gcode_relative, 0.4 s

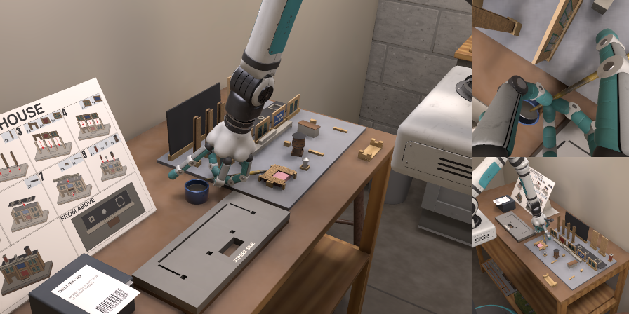R 565 73 33, 27 4 -96, -88 42 -23, 2, tips 0 -9 132, 94 -31 143, 7 6 133, -7 6 133, -100 -33 140. Base. Camera -16 952 690, 45 -74 -49, -84 -54 4

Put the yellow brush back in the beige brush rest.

G91 G1 X0.3 Y0.8 Z3.5 A1.4 B-0.4 C0.0 S0.0
M100 (index) -5.0 1.8 1.8
